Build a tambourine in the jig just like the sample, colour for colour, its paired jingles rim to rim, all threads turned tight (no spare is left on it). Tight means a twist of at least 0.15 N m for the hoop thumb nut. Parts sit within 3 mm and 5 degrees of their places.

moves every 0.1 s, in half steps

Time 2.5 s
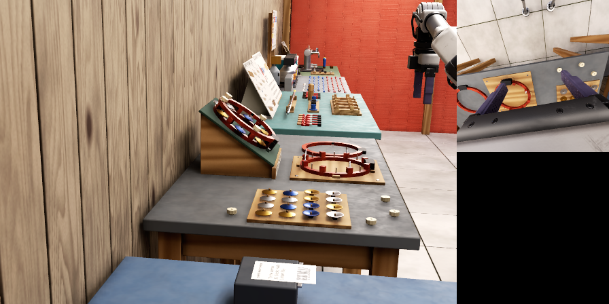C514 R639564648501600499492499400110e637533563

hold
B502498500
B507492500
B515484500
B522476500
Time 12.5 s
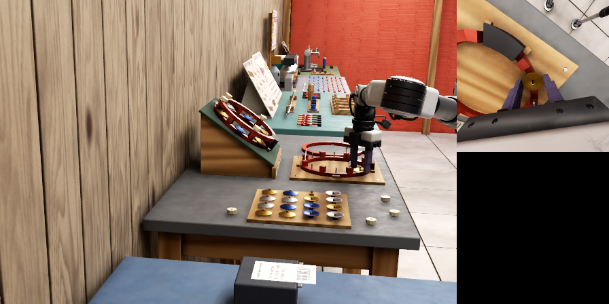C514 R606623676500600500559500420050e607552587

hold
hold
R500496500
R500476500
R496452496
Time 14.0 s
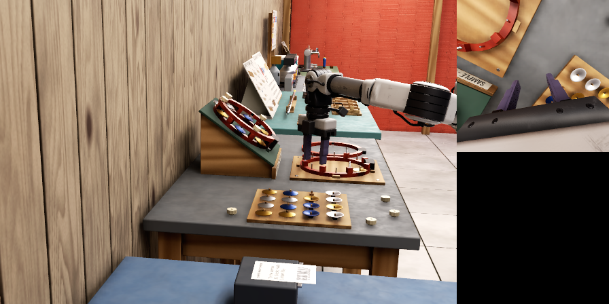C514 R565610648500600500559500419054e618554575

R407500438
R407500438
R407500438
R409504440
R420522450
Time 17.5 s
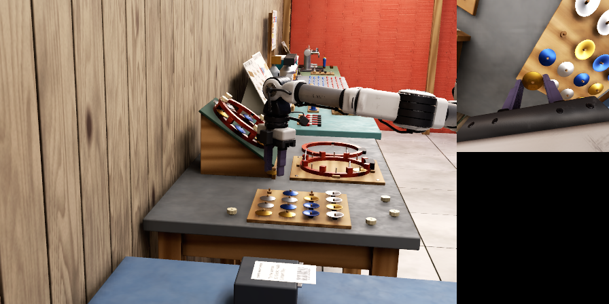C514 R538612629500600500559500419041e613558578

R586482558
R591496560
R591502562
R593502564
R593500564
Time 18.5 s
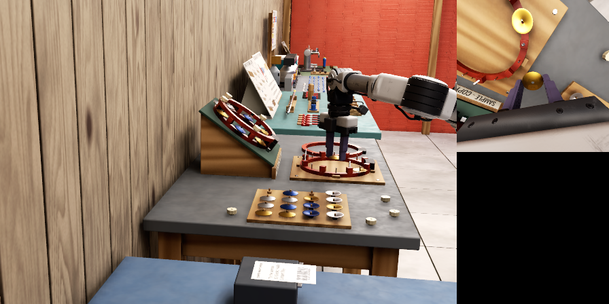C514 R586610662499600499559500420041e616550577

R591502562
R587506560
R565526545
R540544529
R519544513502500498500
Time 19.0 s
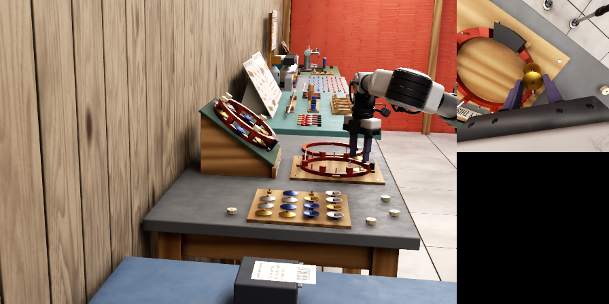C514 R606615676499600499559500420041e609548586

R506532504
R500516500
hold
hold
hold
R500504500
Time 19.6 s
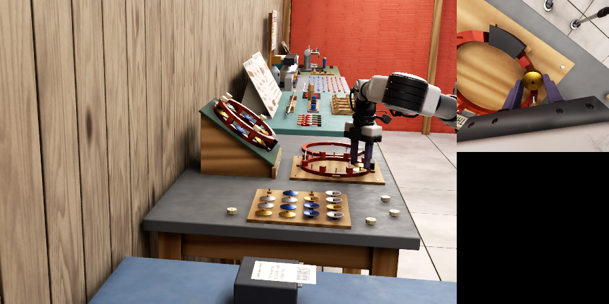C514 R606620676500600500559500419041e608550586

R500508500
R500512500
R500514500
R500510500
R500504500
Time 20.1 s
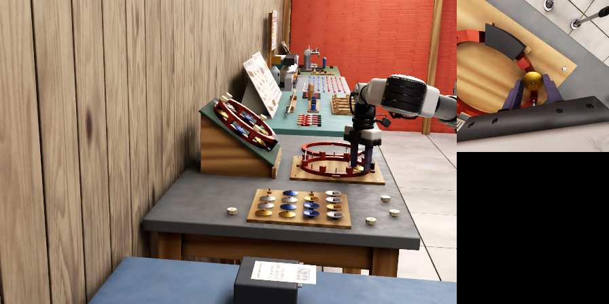C514 R606622676500600500559500419041e608551587

hold
hold
R500500500500500500513
hold
hold
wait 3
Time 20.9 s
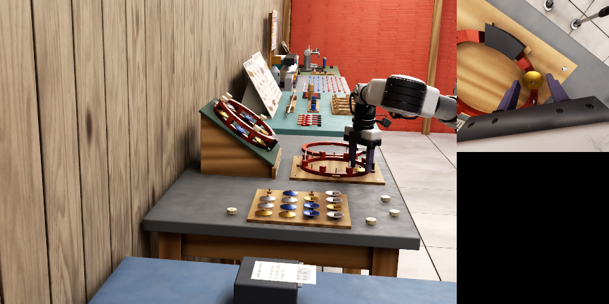C514 R606622676500600500559500419054e608551587

R500488500
R500466500
R491448485
R479442459
R465454434
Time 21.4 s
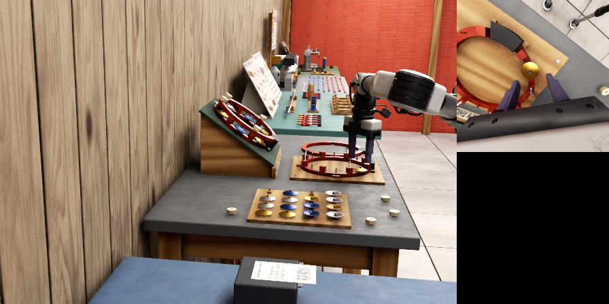C514 R604613672500600500559500419054e612548582

R454478417
R449496407
R449502403
R449502405
R449500405
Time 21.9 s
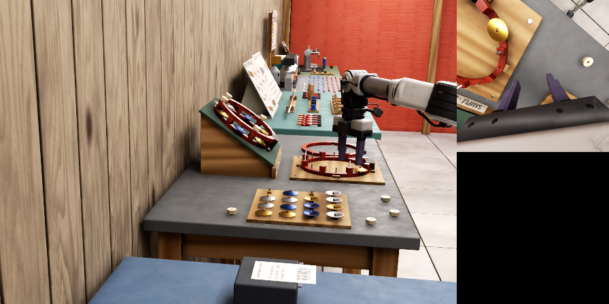C514 R591610648500600501559500419054e630554566

R449500405
R449500405
R454508411
R458522421
R470532444
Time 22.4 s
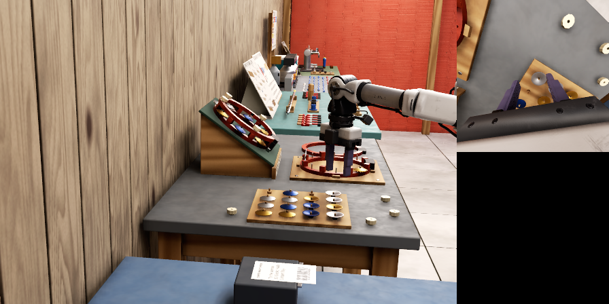C514 R579612624501600501559500419054e641559559

R482536471498500502500
R493530488
hold
hold
hold
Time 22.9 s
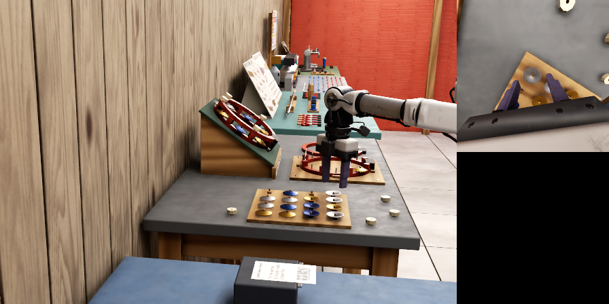C514 R577618620500600500559500419054e643562558

hold
R500510502
R500522502
R498528502
R498528500
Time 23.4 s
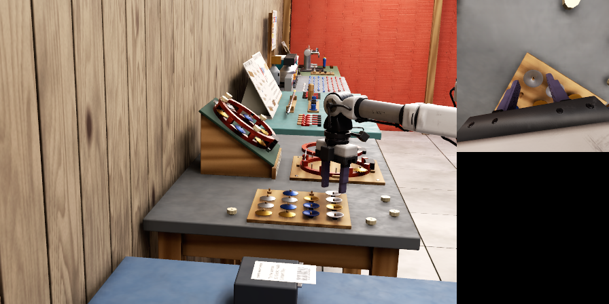C514 R576623620500600500559500419054e642564558

R500522500
R502514500
R500506500
hold
R500500500500500500483
hold
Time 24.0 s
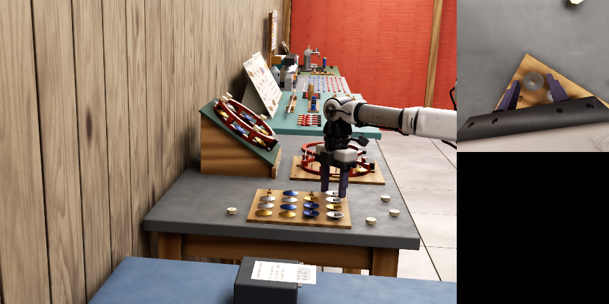C514 R576625620500600500559500419054e642565558

hold
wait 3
R500500500500500500495
hold
hold
R500484500
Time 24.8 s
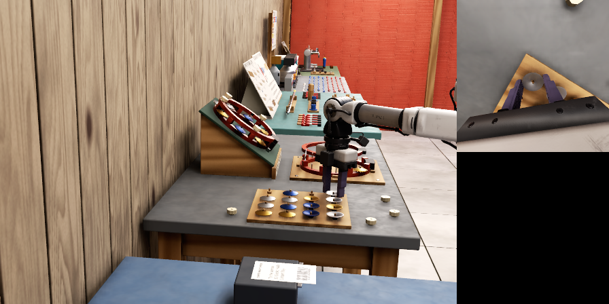C514 R577625620500600500559500419041e642565558

R500464502
R501444512
R500434528
R500446558
R500468586
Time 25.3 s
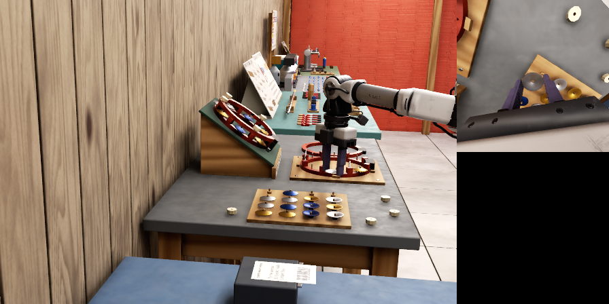C514 R576611629500600500559500419041e638558560

R499488600
R497496604
R500500606
R500500606
R500500606
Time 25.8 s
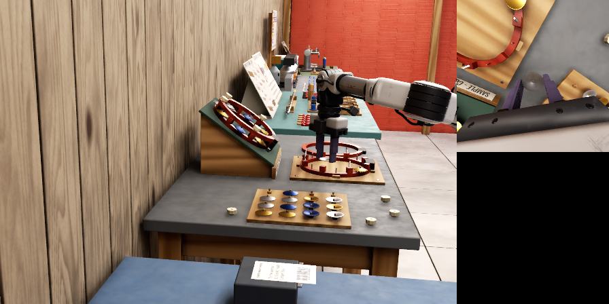C514 R576610657500600499559499419041e618554575

R500500606502500500500
R499500604
R499500604
R499500604
R500500606
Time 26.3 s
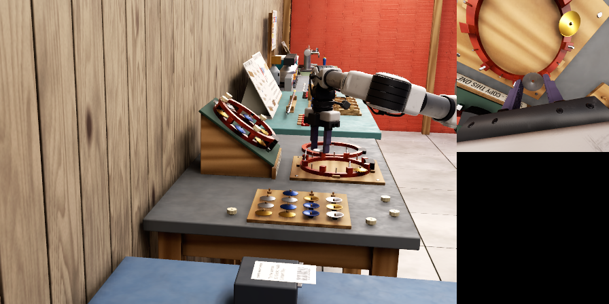C514 R575610686500600499559500419041e601551596

R500500606
R499500604
R499500604
R499504600
R500520580
